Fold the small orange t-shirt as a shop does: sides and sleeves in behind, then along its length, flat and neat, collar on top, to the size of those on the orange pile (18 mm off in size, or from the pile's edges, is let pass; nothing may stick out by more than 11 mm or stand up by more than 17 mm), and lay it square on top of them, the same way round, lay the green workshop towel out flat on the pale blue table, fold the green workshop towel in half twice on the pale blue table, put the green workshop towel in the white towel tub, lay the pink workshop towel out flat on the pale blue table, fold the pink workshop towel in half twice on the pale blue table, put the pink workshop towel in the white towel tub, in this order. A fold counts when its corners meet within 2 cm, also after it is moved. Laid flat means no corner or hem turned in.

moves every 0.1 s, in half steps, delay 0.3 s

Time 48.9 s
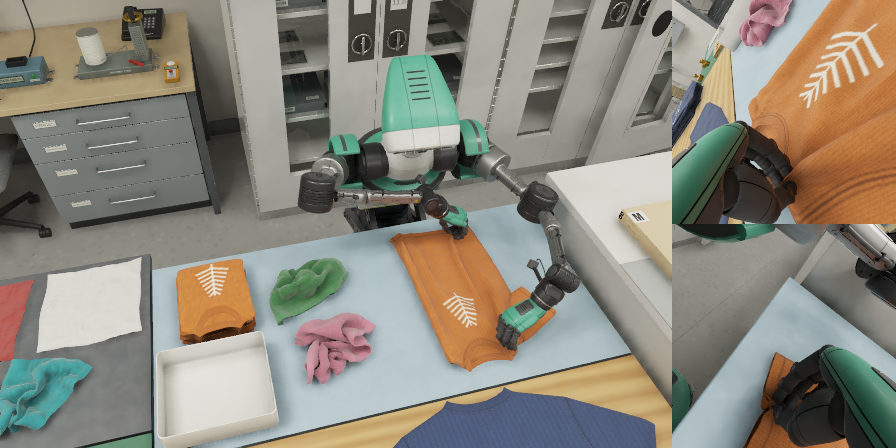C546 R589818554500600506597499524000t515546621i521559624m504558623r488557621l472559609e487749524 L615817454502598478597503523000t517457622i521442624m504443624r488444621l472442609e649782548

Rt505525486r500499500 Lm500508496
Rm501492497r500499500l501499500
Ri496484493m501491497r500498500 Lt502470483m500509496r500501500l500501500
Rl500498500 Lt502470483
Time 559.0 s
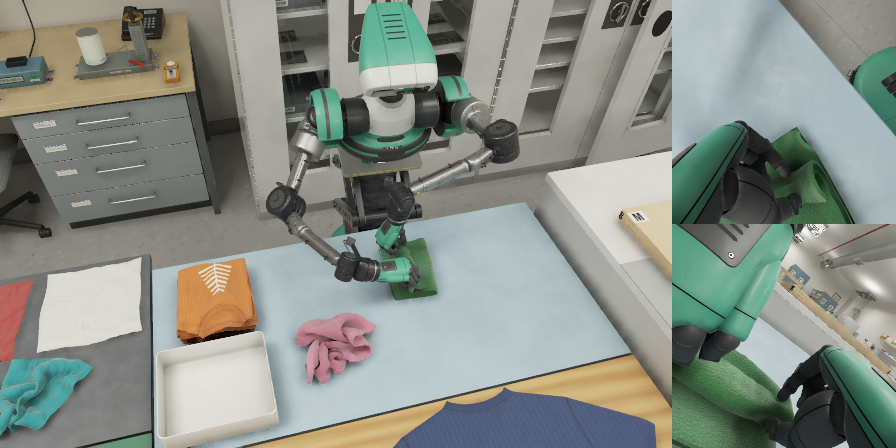C546 R553810496549587508586451515013t515527624i515566625m507544571r490541563l479539558e462789553 L546810531551585512583448520012t514472625i515434625m507457570r490460563l478461557e616737563

Rr500499501 Li500496500m499500502r500500502l501500502
Rr500499501 Lm500500502
hold
hold
hold
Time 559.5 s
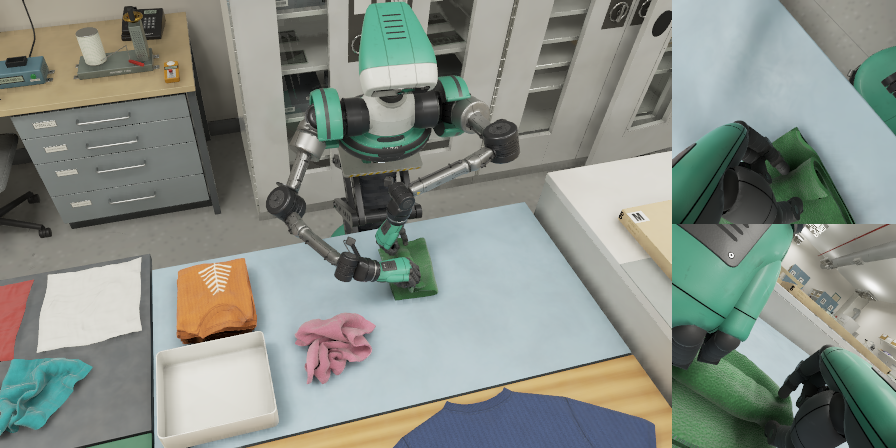C546 R553810496549587508586451515017t515524624i515569625m507544574r490541565l478539559e462789553 L546810531551585512583448520017t514476625i515431625m506457574r490460566l479461559e616737563

R501492502i500501500 L500492500501500502500
R501484502500500504500t500499500 L502486499500500506500t501501500i500499500
R501474504499500509500 L504476499498500511500e525492510
R502468506498500511500t500498500i500502500 L506472500497500514500t501502500i500498500e530490512
R502468506499500513500 L506470500495500517500t500501500e535492515
R504474505499500515500t500497500i499503500 L506474500494500519500t500502500i500498500e540498517
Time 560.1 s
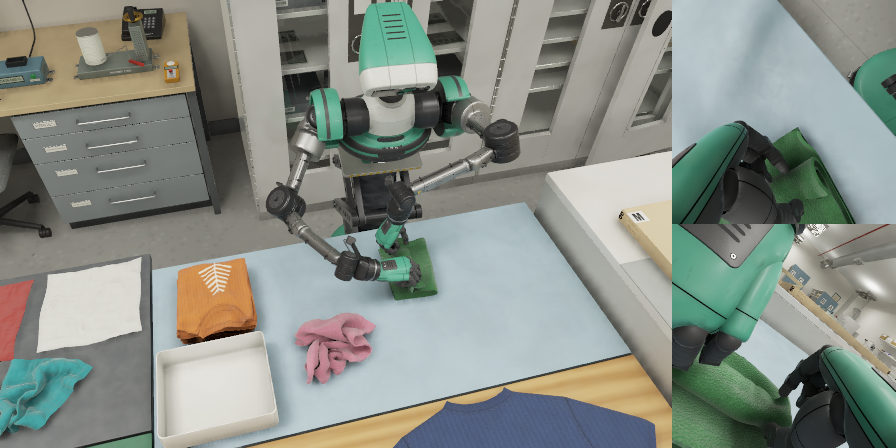C546 R553808497547588508587452515018t515524624i516570625m507544574r490540566l478539559e462787553 L546808531549586512584450520018t515477625i515430625m507457574r490460566l479461560e618737564

R505482507499500520500t500498500 L506482500495500521500
R507486508496498523500t500497500i500503500 L509488501494500524500t500503500i500498500
R510492509494498525500 L511494500494500525500i500498500
R509492507494500525500t500497500i500503500 L511494500494500525500t500502500
